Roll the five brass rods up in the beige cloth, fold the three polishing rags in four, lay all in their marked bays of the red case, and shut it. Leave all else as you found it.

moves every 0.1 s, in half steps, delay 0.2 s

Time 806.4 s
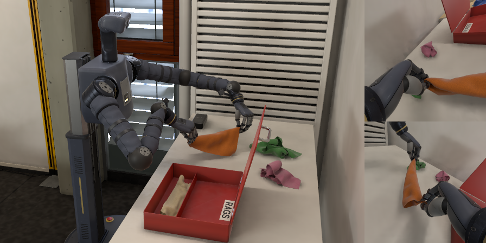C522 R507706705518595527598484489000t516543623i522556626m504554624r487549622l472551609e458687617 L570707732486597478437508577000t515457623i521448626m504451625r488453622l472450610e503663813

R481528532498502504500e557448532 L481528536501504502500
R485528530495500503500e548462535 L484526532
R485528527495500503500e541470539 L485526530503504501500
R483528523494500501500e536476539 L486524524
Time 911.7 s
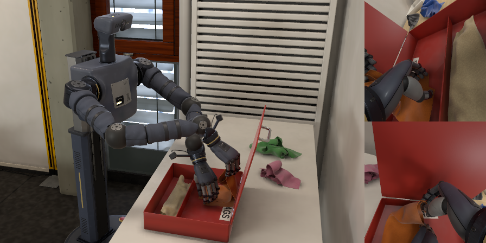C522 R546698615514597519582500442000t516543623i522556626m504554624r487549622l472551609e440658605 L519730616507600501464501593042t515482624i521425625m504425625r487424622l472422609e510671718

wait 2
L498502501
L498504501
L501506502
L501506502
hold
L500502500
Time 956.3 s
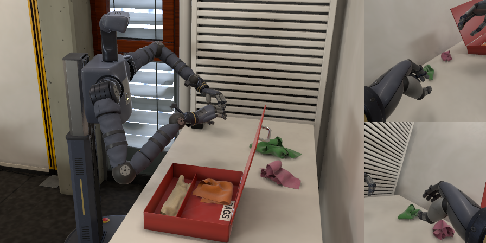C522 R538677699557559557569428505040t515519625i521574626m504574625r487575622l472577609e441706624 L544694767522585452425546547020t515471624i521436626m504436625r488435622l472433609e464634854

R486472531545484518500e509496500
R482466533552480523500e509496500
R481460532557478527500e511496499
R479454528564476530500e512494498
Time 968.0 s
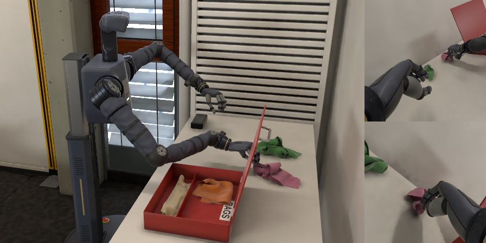C522 R580721678556579476577440480000t513547621i521556625m504554624r487551622l472552610e473696641 L544694767522585452425546547020t515471624i521436626m504436625r488435622l472433609e464634854

R470466512506498506500
R473464513506498506500
R473464513507498508500
R473464513507498508500
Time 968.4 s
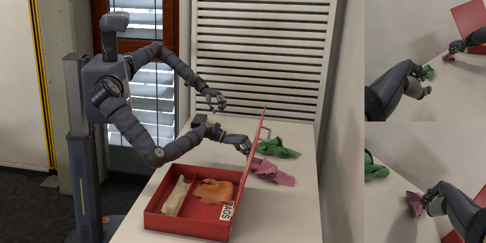C522 R574714681553583481580444478000t513547621i521556625m504554624r487551622l472552610e471696638 L544694767522585452425546547020t515471624i521436626m504436625r488435622l472433609e464634854

R475464512507498505500e504490491
R475462512507498505500
R476462514506498506500
R481470511504498507500
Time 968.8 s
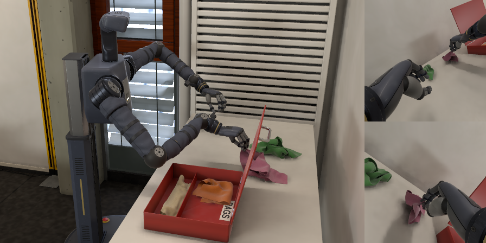C522 R568706684549586487583449477000t513547621i521556625m504554624r487551622l472552610e471695636 L544694767522585452425546547020t515471624i521436626m504436625r488435622l472433609e464634854

R489478509505498504500
R495488503
R498496501
hold
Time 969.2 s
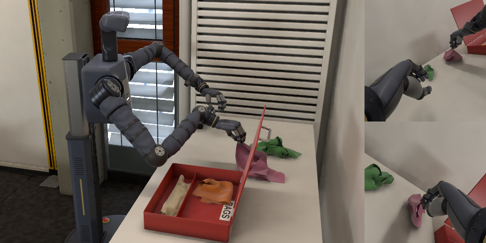C522 R564700687547588491585453476000t513547621i521556625m504554624r487551622l472552610e472693636 L544694767522585452425546547020t515471624i521436626m504436625r488435622l472433609e464634854

hold
hold
hold
hold
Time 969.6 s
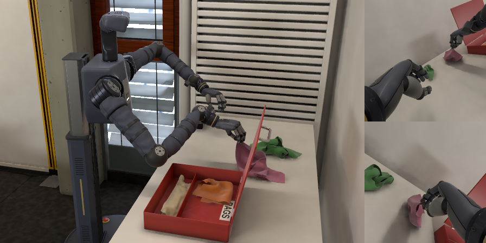C522 R564700687547588491585453476000t513547621i521556625m504554624r487551622l472552610e473693636 L544694767522585452425546547020t515471624i521436626m504436625r488435622l472433609e464634854

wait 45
R495488503501500502500 L500498500
R490476506502500503500 L499496498500502500500
R483464510503500505500 L498494497
R479456512506500506500 L498494497499502498500
R477452513506500506500e519484505 L498494497497502499500
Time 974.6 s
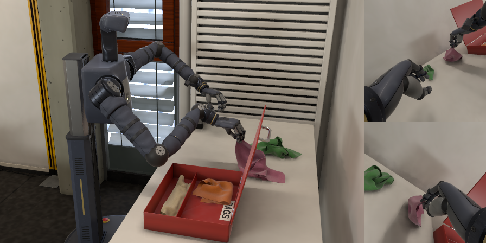C522 R563698687545589491585454476000t513548621i521555625m504554624r487551622l472552610e473693636 L544694767521585452425546548020t515471624i521436626m504436625r488435622l472433609e464634854

R477450513504500507500e522480506 L498494497
R479450512504500507500 L498492497499502498500
R481450511506500506500 L498492497499504498500
R479452512506500506500 L498492497
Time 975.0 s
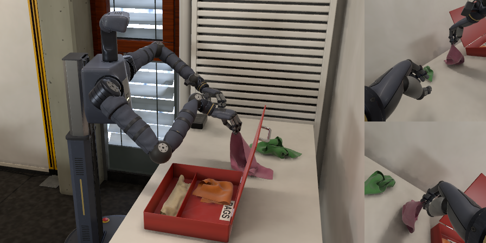C522 R558687690541591495587459474000t513548621i521555625m504554624r487551622l472552610e477689637 L544692766521584451426547548020t515471624i521436626m504436625r488435622l472433609e464633854

R479450512506498506500 L500492496498502501500
R480450509504498507500 L500494496497502499500
R480448509503500505500 L500494496497502499500
R481450511503500505500 L498494497497502499500
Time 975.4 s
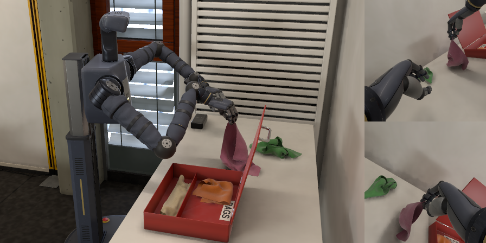C522 R553677693537593499589464473000t513548621i521555625m504554624r487551622l472552610e481686641 L544690766520584449427547549020t515471624i521436626m504436625r488435622l472433609e464633854

R481450511503500505500e524470514 L498492497496504498500
R483450510503500505500 L498492497495504499500
R482448508503500505500 L498492497
R483448510503498505500e524458509 L498492497497502499500
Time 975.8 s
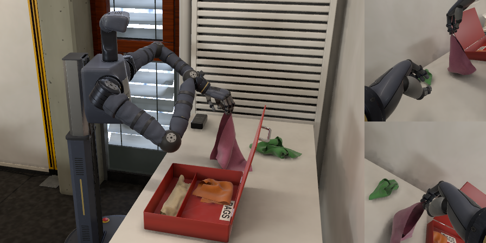C522 R549666695534594501591468472000t513548621i521555625m504554624r487551622l472552610e487680644 L543689765520582447428549549020t515471624i521436626m504436625r488435622l472433609e464634854

R483448510503498505500e526418469 L498494497496502498500
R482448508503500505500e523396452 L500494496495502499500
R482450505503500505500e515402457 L499492494496502500500
R487460505505500504500e508428477 L498494497497502499500
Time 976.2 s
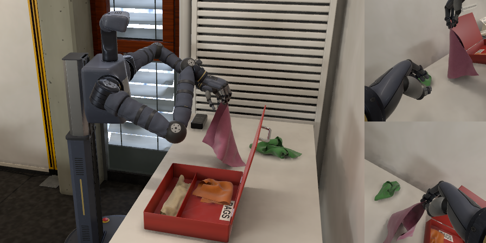C522 R545654698530595504592472473000t513548620i521555625m504554624r487551622l472552610e492668644 L543688764520581444430551549020t515471624i521436626m504436625r488435622l472433609e463636855

R490472503e503454485 L499496498
R494484501501500502500e501476495
Re501492497
R500500500501498502500
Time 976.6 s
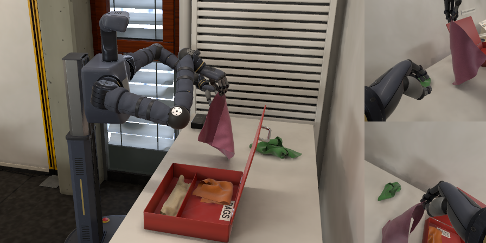C522 R542646699528596506593475471000t513548620i521555625m504554624r487551622l472552610e494652638 L543686763520579442431553549020t515471624i521436626m504436625r488435622l472433609e463637855

R502500499
R500498500500500500500
R500500500
hold
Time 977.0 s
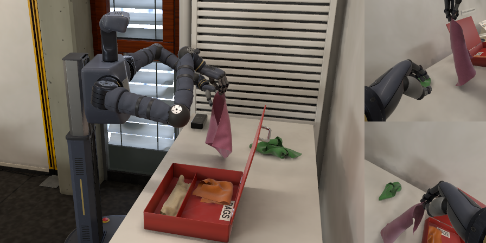C522 R542645699527596507593476472000t513548620i521555625m504554624r487551622l472552610e494651638 L543686763519579442431553549020t515471624i521436626m504436625r488435622l472433609e463637855

hold
hold
hold
hold
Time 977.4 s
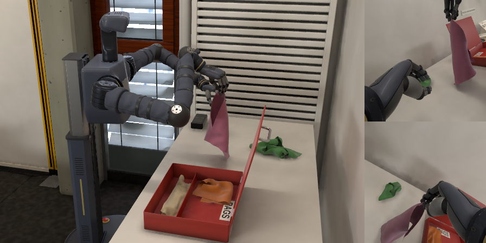C522 R542645699527596506593476472000t513548620i521555625m504554624r487551622l472552610e494651638 L543686763519579442431553549020t515471624i521436626m504436625r488435622l472433609e463637855

hold
hold
hold
hold
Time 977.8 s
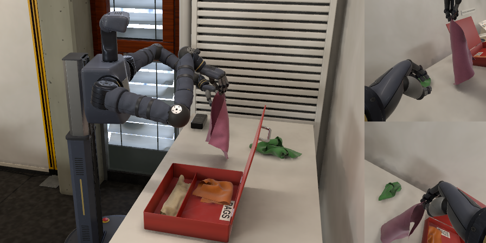C522 R542645699527596506593476472000t513548620i521555625m504554624r487551622l472552610e494651638 L543686763519579442431553549020t515471624i521436626m504436625r488435622l472433609e463637855

hold
hold
hold
hold
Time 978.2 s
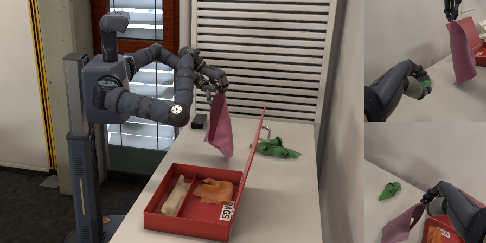C522 R542645699527596506593476472000t513548620i521555625m504554624r487551622l472552610e494651638 L543686763519579442431553549020t515471624i521436626m504436625r488435622l472433609e463637855

hold
hold
hold
hold
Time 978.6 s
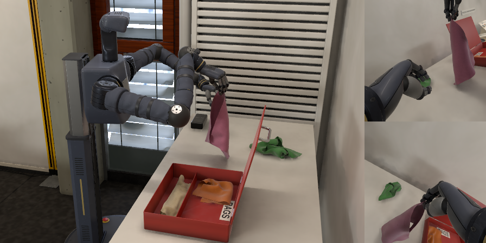C522 R542645699527596506593476472000t513548620i521555625m504554624r487551622l472552610e494651638 L543686763519579442431553549020t515471624i521436626m504436625r488435622l472433609e463637855

hold
hold
hold
hold
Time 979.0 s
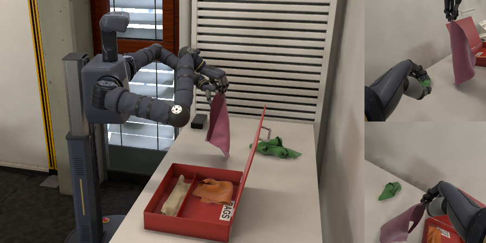C522 R542645699527596506593476472000t513548620i521555625m504554624r487551622l472552610e494651638 L543686763519579442431553549020t515471624i521436626m504436625r488435622l472433609e463637855

Ri499489496
hold
hold
hold
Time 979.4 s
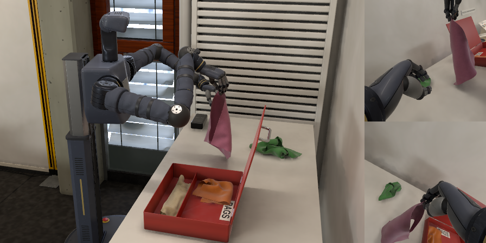C522 R542645699527596506593476472000t513548620i521555625m504554624r487551622l472552610e494651638 L543686763519579442431553549020t515471624i521436626m504436625r488435622l472433609e463637855

hold
hold
hold
hold
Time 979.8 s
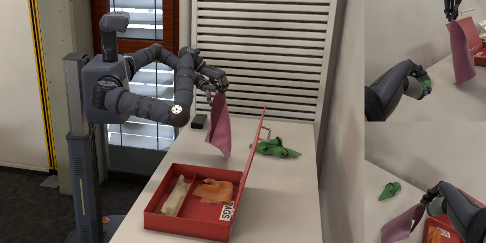C522 R542645699527596506593476472000t513548620i521554625m504554624r487551622l472552610e494651638 L543686763519579442431553549020t515471624i521436626m504436625r488435622l472433609e463637855

hold
hold
hold
hold
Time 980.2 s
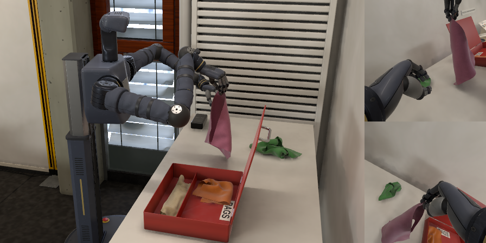C522 R542645699527596506593476472000t513548620i521554625m504555624r487551622l472552610e494651638 L543686763519579442431553549020t515471624i521436626m504436625r488435622l472433609e463637855

hold
hold
hold
hold
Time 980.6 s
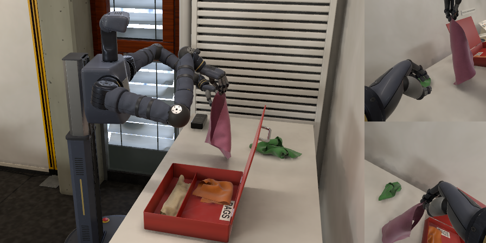C522 R542645699527596506593476472000t513548620i521554625m504555624r487551622l472552610e494651638 L543686763519579442431553549020t515471624i521436626m504436625r488435622l472433609e463637855

hold
hold
hold
hold
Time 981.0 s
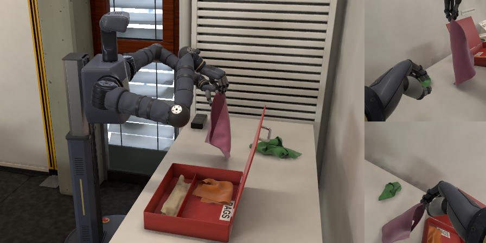C522 R542645699527596506593476472000t513548620i521553625m504555624r487551622l472552610e494651638 L543686763519579442431553549020t515471624i521436626m504436625r488435622l472433609e463637855

hold
hold
hold
hold
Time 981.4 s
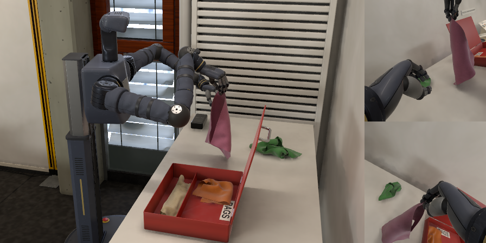C522 R542645699527596506593476472000t513548620i521553625m504555624r487551622l472552610e494651638 L543686763519579442431553549020t515471624i521436626m504436625r488435622l472433609e463637855

hold
hold
R500496500500504500500e501484497 L497500499498500501500t500505500i500495500m500495500r500495500l500495500
R502492499501510502500e501466495 L496500498498498501500t500513500i500487500m500487500r500486500l500487500
R503488498501516502500e501444495 L496502498499496503500t500514500i500486500m500486500r500486500
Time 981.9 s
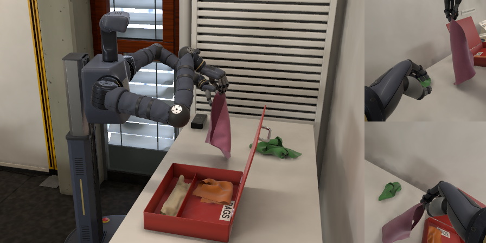C522 R542645699527596506593476472000t513548620i521553625m504555624r487551622l472552610e494651638 L543686763519579442431553549020t515471624i521436626m504436625r488435622l472433609e463637855

R504486500502520503500e499430494 L494502497499496503500l500491500
R505484497502522503500e497428495 L494502497499494503500l500496500
R505484497502522503500e497432502 L494502497498494504500
R503486498502522503500e496436509 L494502497498494504500
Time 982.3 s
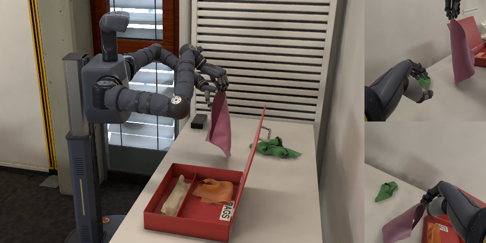C522 R542643699526597504590478462000t513548620i521553625m504555624r487551622l472552610e495640636 L542686762519579442429552547047t514484624i521422626m504422625r488421622l472420609e463637855

R504486500502522503500e495440512 L494502497499494505500
R506488499502522503500e494442513 L496502498500494504500
R505492497501522502500e494450513 L495502496499494503500
R503496498501522502500e495458515 L493502495498494504500
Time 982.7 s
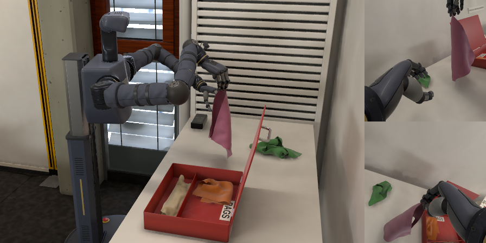C522 R543640698524597501582481446000t513548620i521553625m504554624r487551622l472552610e494626638 L541687762520579442425550543049t514485624i521421626m504421625r488421622l472418609e462637855

R503496498504522502500e493458516 L494502497
R503498498503522501500e493462516 L495502499498496501500
R503500498503522501500e494468517 L494502497497494502500
R503498498503522501500e495470519 L495502496498494504500
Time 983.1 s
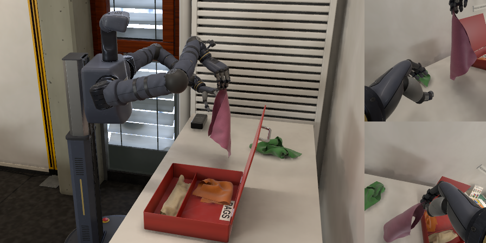C522 R544639698522598499572483433000t513548620i521553625m504554624r487551622l472552610e492615641 L540687761520579442422549539049t514485624i521421626m504421625r488421622l472418609e462637855

R503498498503522501500e495470519 L496502498499494503500
R503500498503522501500e495470524 L494502497498494501500
R503500498503522501500e494474522 L494504497498494501500
R502500499502522499500e494476522 L495502496497496502500
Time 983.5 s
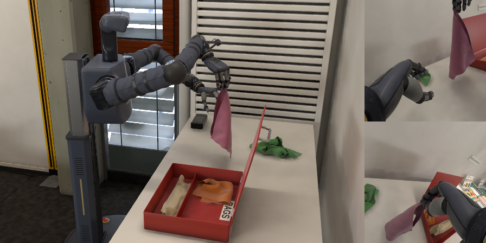C522 R545639697521598497560485421000t513548620i521553625m504554624r487551622l472552610e491608645 L539688760521578441419548535049t514485624i521421626m504421625r488421622l472418609e461638856

R502500499502522499500e494476522 L495502496497496502500
R503498498503522501500e494478522 L494502497499494503500
R503498498503522501500e494480522 L494502497499494503500
R502498496503522501500e494482522 L495502496498496501500
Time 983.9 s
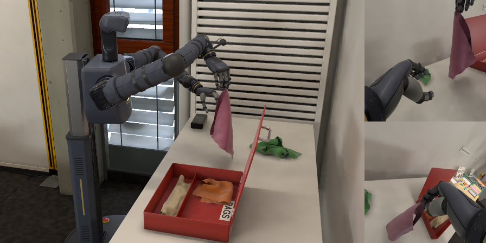C522 R546639697521598495545486412000t513548620i521554625m504554624r487551622l472552610e490603650 L538689759522577440418548531049t514485624i521421626m504421625r488421622l472418609e460641856

R502500496503522501500e494484522 L495504496497496502500
R503500498503522501500e495484524 L494504494497494502500
R503500498503522501500e495484524 L495502496498494501500
R503498498502522499500e495486524 L495502496499494503500
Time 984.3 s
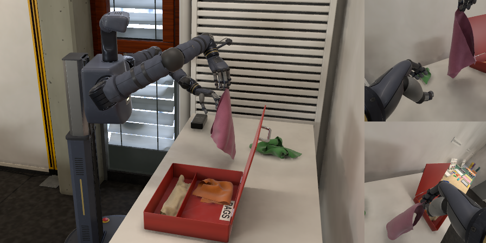C522 R547639696519598494530488405000t513548620i521554625m504554624r487551622l472552610e489599655 L536689759523577440416546527049t514485624i521421626m504421625r488421622l472418609e460642856

R502500499502522499500e495488524 L494504497498494504500
R502500499504522500500e495488524 L493502495497496502500
R502498496504522500500e493488525 L495502496498496501500
R502498496503522501500e494490526 L495502496498494501500
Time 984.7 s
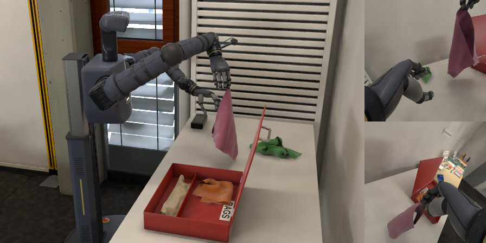C522 R547639696518598493513490401000t513548620i521554625m504554624r487551622l472552610e488596660 L535690758525576440414545522049t514485624i521421626m504421625r488421622l472418609e460643856

R501500497503522501500e497492527 L495504496498494504500
R502500499503522501500e495492528 L495504496498496504500
R502500499502520499500e495492528 L495502496498496501500
R502500499502516499500 L496502498498496501500
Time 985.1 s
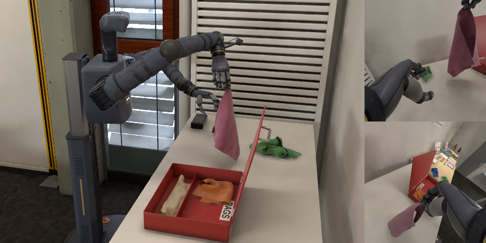C522 R548639695517598492496493400000t513548620i521554625m504554624r487551622l472552610e487593666 L534691757526576440412544517049t514485624i521421626m504421625r488421622l472418609e460644856

R501498497503512501500e497496515 L496502498498496501500
hold
R499498498500502500500
hold
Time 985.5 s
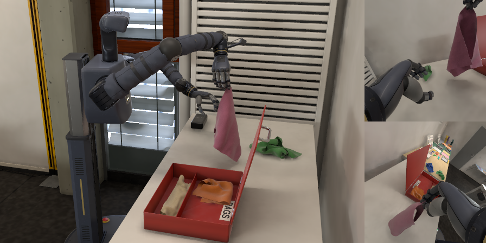C522 R548639695516598492483495402000t513548620i521554625m504554624r487551622l472552610e486592671 L533691756527575440411543514049t514485624i521421626m504421625r488421622l472418609e460645856

hold
hold
hold
R500500500
